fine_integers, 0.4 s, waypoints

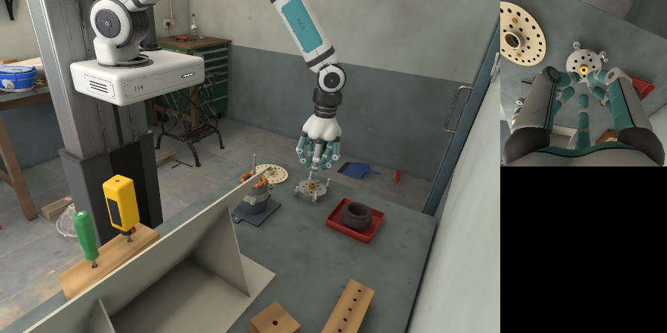R 576 225 962, -1 -1 -100, 80 -61 0, 31, tips 0 -24 146, 22 -7 147, 14 19 147, -14 19 147, -23 -7 147. Base. Camera 852 -571 1408, -46 73 -50, 83 55 4
57636,22478,96167,28127,13919,-115,3150,0,-2358,14634,2241,-735,14658,1410,1938,14673,-1397,1915,14667,-2308,-746,14652,0,0,0

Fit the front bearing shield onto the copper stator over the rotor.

57759,22448,90598,28232,13824,91,3156,0,-2369,14634,2247,-748,14655,1458,1895,14675,-1390,1915,14665,-2315,-759,14649,-2,5,3
